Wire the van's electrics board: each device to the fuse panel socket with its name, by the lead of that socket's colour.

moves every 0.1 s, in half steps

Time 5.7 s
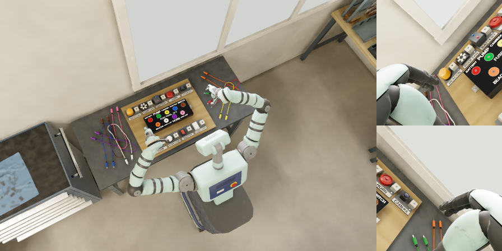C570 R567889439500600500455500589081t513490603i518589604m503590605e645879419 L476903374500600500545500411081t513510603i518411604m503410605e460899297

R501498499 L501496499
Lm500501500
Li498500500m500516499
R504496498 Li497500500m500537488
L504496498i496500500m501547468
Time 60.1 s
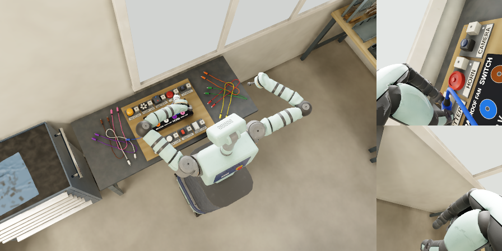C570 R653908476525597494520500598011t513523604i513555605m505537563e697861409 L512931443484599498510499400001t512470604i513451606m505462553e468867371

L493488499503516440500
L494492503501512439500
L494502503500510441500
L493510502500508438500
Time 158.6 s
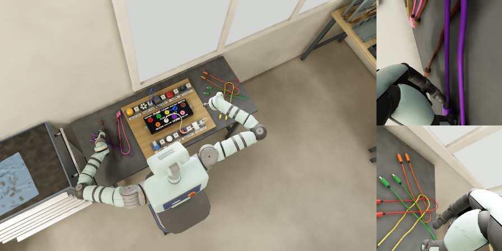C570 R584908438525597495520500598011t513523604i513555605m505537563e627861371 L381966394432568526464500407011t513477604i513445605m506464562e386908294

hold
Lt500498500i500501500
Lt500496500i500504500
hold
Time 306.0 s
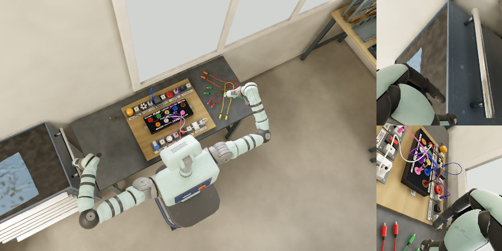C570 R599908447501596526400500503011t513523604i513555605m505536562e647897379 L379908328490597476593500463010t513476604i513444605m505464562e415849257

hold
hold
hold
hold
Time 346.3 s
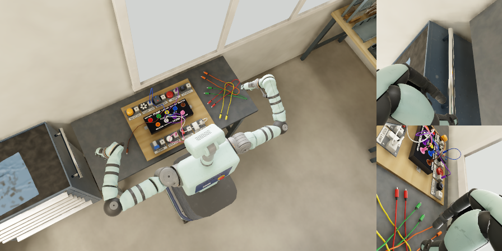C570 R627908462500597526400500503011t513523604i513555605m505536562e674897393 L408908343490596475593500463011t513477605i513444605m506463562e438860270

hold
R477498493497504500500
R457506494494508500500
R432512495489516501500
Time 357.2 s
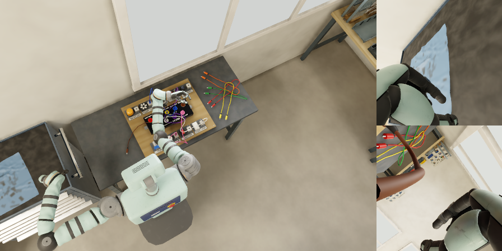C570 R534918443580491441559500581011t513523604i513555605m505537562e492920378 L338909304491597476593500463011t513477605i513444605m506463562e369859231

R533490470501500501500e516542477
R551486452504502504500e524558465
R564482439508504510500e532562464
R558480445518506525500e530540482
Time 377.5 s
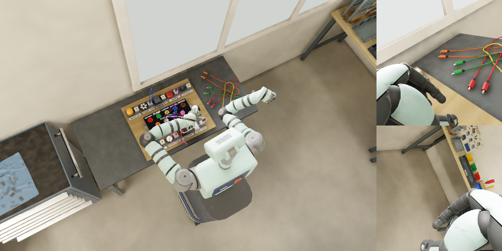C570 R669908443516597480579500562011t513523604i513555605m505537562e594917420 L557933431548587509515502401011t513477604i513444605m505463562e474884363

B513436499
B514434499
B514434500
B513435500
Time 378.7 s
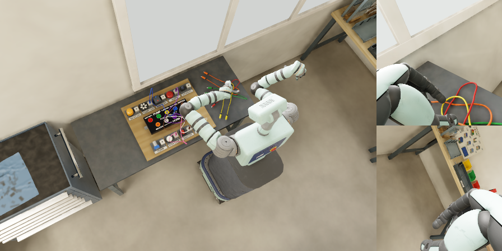C570 R723909488516597480579500561011t513523604i513555605m505537562e649916466 L611933476548587509515502401011t513477604i513444605m505463562e529884409

hold
hold
hold
hold
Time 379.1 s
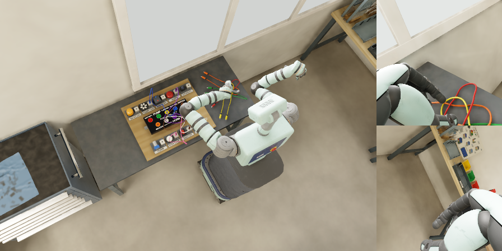C570 R722908488516597480579500561011t513523604i513555605m505537562e651916467 L611932476548587509515503401011t513477604i513444605m505463562e530884410

hold
hold
hold
hold
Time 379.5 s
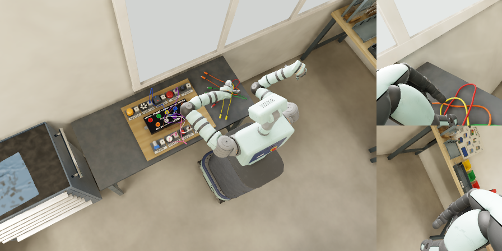C570 R723909488516597480579500561011t513523604i513555605m505537562e651917468 L611933476548587509515502401011t513477604i513444605m505463562e530884411

hold
L490490502499502510500
L479486508497502521500
L465484517495504536500
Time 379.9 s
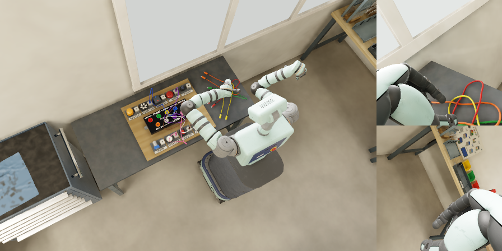C570 R723908488516597480579500561011t513523604i513555605m505537562e651917468 L608931478538592507513502401011t513477604i513444605m505463562e531880412

L454482523492506547500
L447484525493506553500
L442492525493506556500
L442502525494506557500
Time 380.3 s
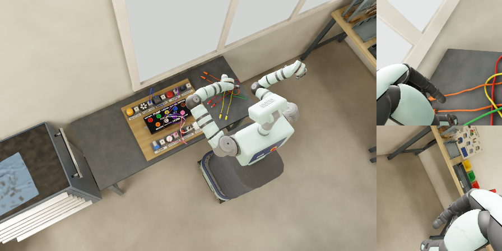C570 R723908488516597480579500561011t513523604i513555605m505537562e651917468 L596930483504600502508501400011t513477604i513444605m505463562e538868416

L445510525496506558500
L452524524497506557500
L458538519497508557500
L468554514497508557500
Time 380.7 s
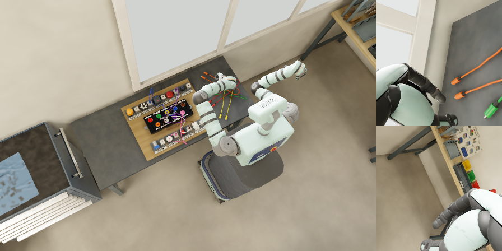C570 R723908488516597480579500561011t513523604i513555605m505537562e651917468 L582937490456590499501500400011t513477604i513444605m505463562e547866421

L479564508500506557500
L490566502501506550500
L499564499502506540500e559550524
L500552497500504524500
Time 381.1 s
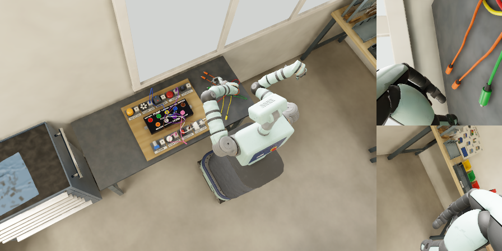C570 R723909488516597480579500561011t513523604i513555605m505537562e651917468 L580951491429570502497500400011t513477604i513444605m505463562e561875427

L501536496500502508500
L501518496
hold
hold
hold
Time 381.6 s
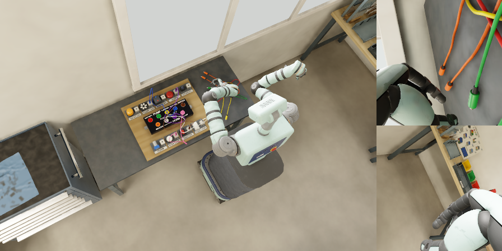C570 R723908488516597480579500561011t513523604i513555605m505537562e651917468 L580954491427569502497500400011t513477604i513444605m505463562e563880428

L499508499
L499520501
L499532501
L499540501
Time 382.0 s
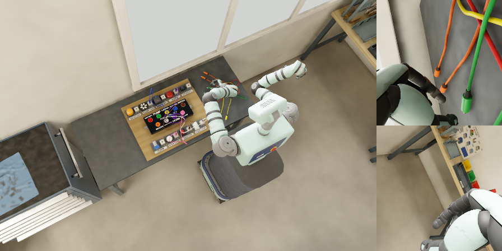C570 R723908488516597480579500561011t513523604i513555605m505537562e651917468 L579959491427569502497500400011t513477604i513444605m505463562e564884428

L499534499
L500524497
L500514497
hold
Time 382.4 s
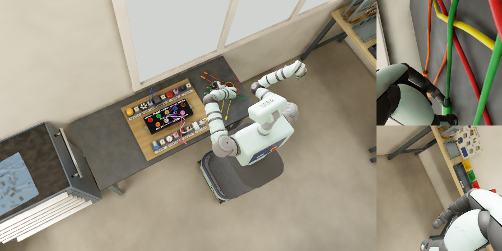C570 R723908488516597480579500561011t513523604i513555605m505537562e651917468 L579966492427569502497500400011t512477604i513444605m505463562e566889428

L498500496t500499500
Lt501494499i501506499m500500499
Lt502489497i502511497m500500497
Lt502487496i502513496
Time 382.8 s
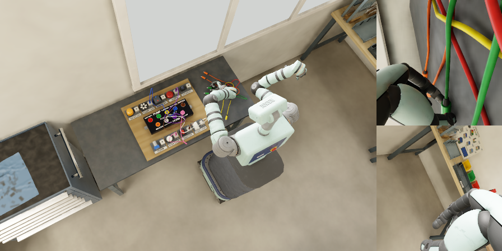C570 R723908488516597480579500561011t513523604i513555605m505537562e651917468 L579966492427569503497500400005t513472603i513447605m505463561e566889428

Lt501490497i502512496m500500497
Lt502485494i503517493m500500497
L500498497t502484494i503518493
L500492497m500500497
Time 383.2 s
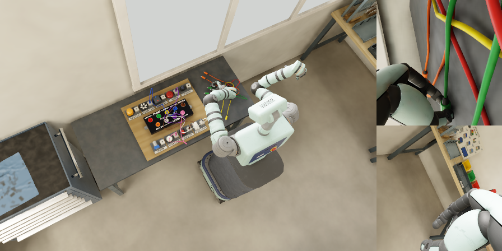C570 R723909488516597480579500561011t513523604i513555605m505537562e651917468 L579966492428569502497500400001t513470603i513450604m505463557e566889428

L500482497t502484494
L499468499t502486495i503515495m500500498
L498460496t501492498i501508498m500500498e496468502
L498450496t501494498i501506498m500500498
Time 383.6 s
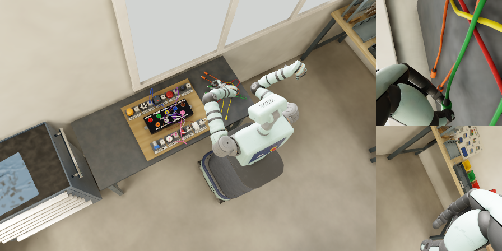C570 R723908488516597480579500561011t513523604i513555605m505537562e651917468 L579959492428569503496500400002t513471603i514450605m506463554e564884428

L500444497m500499498
L500452497
L499464499t501493498i501508498
L499480499
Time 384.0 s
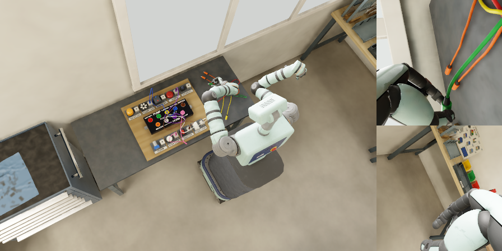C570 R723908488516597480579500561011t513523604i513555605m505537562e651917468 L579950492428569502497500400002t513471603i513450605m506462553e562877428

L500492497
hold
hold
L498474496506500497500
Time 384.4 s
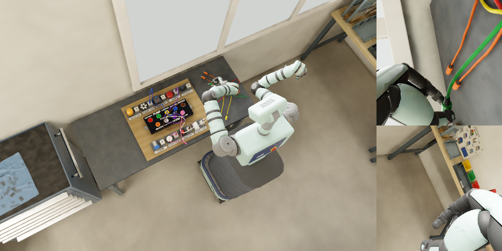C570 R723909488516597480579500561011t513523604i513555605m505537562e651917468 L579950492428569503497500400002t513471603i513450605m506462552e562877428

L498448496514500494500
L500418494525500490500
L500394492536500487500e469430480
L502382491542502484500t501490498i502509497
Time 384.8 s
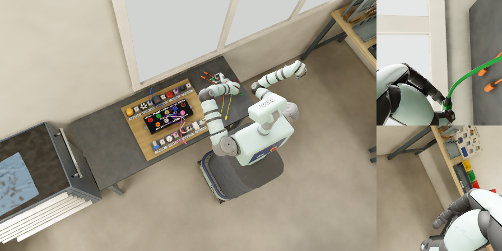C570 R723908488516597480579500561011t513523604i513555605m505537562e651917468 L580930492434573519497523403002t513471603i513450605m506462552e556865425

L505378494543504485500t501488497i502511496
L508378494543504485500t501486495i502513495
L511380494543506485500t502484494i502516494e473452470
L514382494545508487500t502482493i503518493e480454471
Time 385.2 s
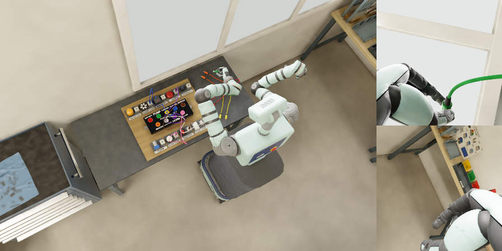C570 R723908488516597480579500561011t513523604i513555605m505537562e651916467 L582907492443571542497550413001t512470604i513450605m506462552e549852418

L518382495545508487500t503481492i504520491e483462474
L520382496543508488500e488470478
L518382498545510489500t503480491i503519491e488472478
L518384495545512489500e489476479
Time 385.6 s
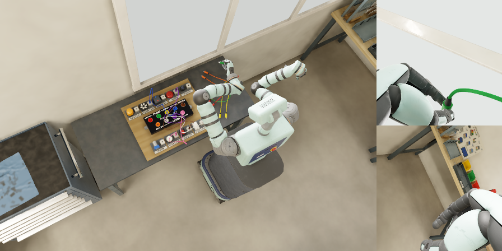C570 R723909488516597480579500561011t513523604i513555605m505537562e651917468 L587878492456555571499578438001t512470604i514451605m506462552e546844412

L518384495543512491500e494480483
L520384496544512494500e495480485
L520386496541514494500e499480486
L520386499529510494500e506468481
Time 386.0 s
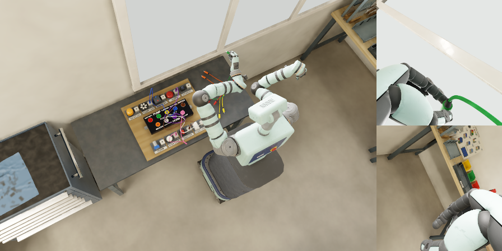C570 R723908488516597480579500561011t513523604i513555605m505537562e651917467 L592852492466533588499593464000t510469603i516451605m506462552e545839408

L521382500515504498500t507481492e517456478
L523380499507502501500e523452475
L524378497e527452473
L521382498e530456476
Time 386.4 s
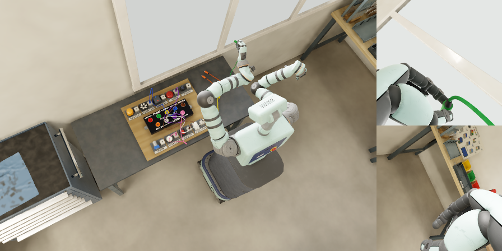C570 R723909488516597480579500561011t513523604i513555605m505537562e651917468 L597825493467529590499595469000t511470603i516451605m506462552e550828403

L518386498e532460480
L517398496501500499500e530468484
L515416498t507480492e528478490
L510440498e521486495
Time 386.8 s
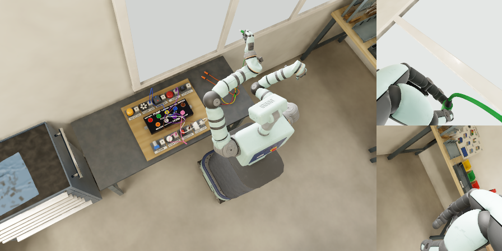C570 R723909488516597480579500561011t513523604i513555605m505537562e651917467 L601807493467529590500595469001t511470603i516451605m506462552e557820399

L506460497
L503480497t507480491
L500492494
hold
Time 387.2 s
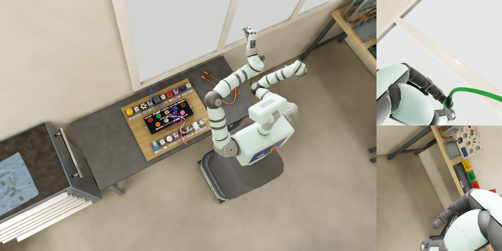C570 R723909488516597480579500561011t513523604i513555605m505537562e651917467 L602802493467529590500595469001t514470604i516451605m506462552e559819398

hold
hold
hold
hold
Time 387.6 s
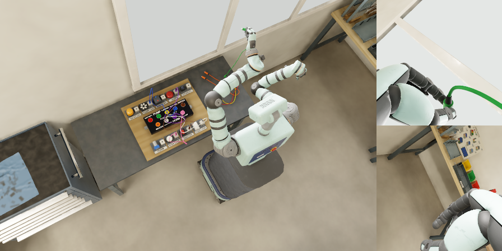C570 R723908488516597480579500561011t513523604i513555605m505537562e651917467 L602802493467529590499595469001t516470604i516451605m506462552e559819398

hold
hold
hold
hold
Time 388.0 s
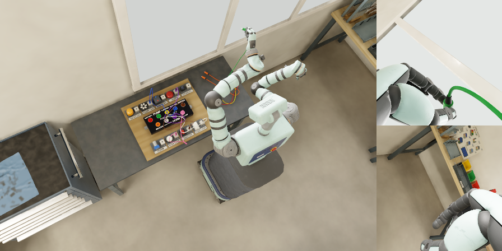C570 R723908488516597480579500561011t513523604i513555605m505537562e651917467 L602802493467529590499595469001t516470604i516451605m506462552e559819398

hold
hold
hold
hold
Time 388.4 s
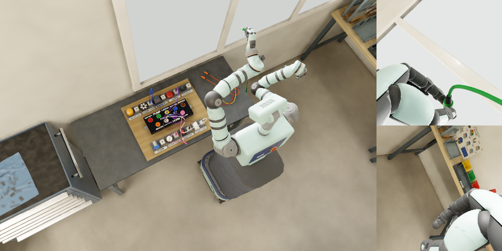C570 R723908488516597480579500561011t513523604i513555605m505537562e651917467 L602802493467529590499595469001t516470604i516451605m506462552e559819398

hold
hold
hold
hold
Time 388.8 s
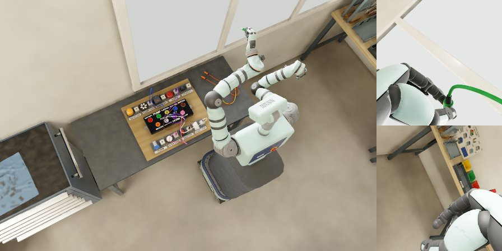C570 R723908488516597480579500561011t513523604i513555605m505537562e651917467 L602802493467529590499595469001t516470604i516451605m506462552e559819398

hold
hold
hold
hold
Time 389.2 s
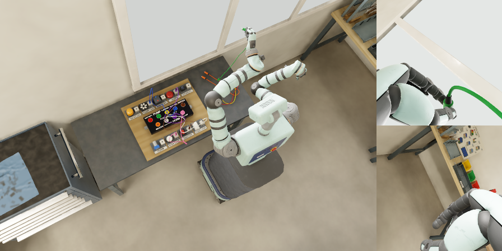C570 R723908488516597480579500561011t513523604i513555605m505537562e651917467 L602802493467529590499595469001t516470604i516451605m506462552e559819398

hold
hold
hold
hold
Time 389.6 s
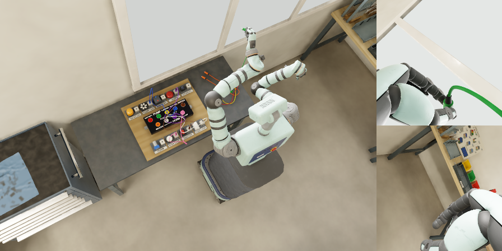C570 R723908488516597480579500561011t513523604i513555605m505537562e651917467 L602802493467529590499595469001t516470604i516451605m506462552e559819398

hold
hold
hold
hold
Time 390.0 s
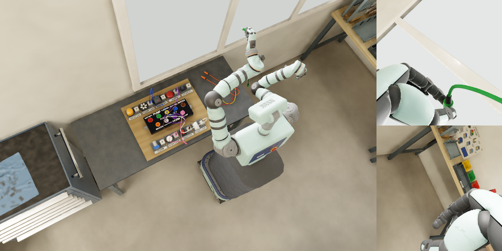C570 R723908488516597480579500561011t513523604i513555605m505537562e651917467 L602802493467529590499595469001t516470604i516451605m506462552e559819398

Lt502481492
hold
hold
hold
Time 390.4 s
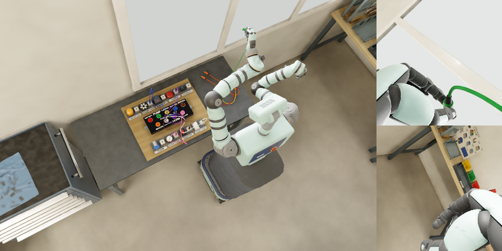C570 R723908488516597480579500561011t513523604i513555605m505537562e651917467 L602802493467529590499595469001t516470604i516451605m506462552e559819398

hold
hold
hold
hold
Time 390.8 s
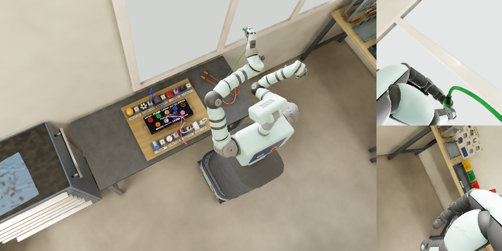C570 R723908488516597480579500561011t513523604i513555605m505537562e651917467 L602802493467529590499595469001t515470604i516451605m506462552e559819398

hold
hold
hold
hold
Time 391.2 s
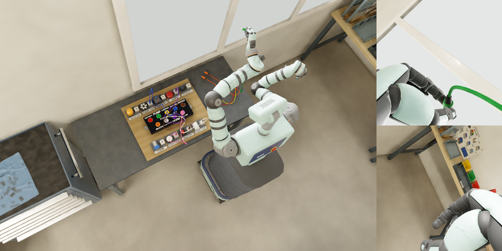C570 R723908488516597480579500561011t513523604i513555605m505537562e651917467 L602802493467529590499595469001t515470604i516451605m506462552e559819398

hold
hold
hold
hold
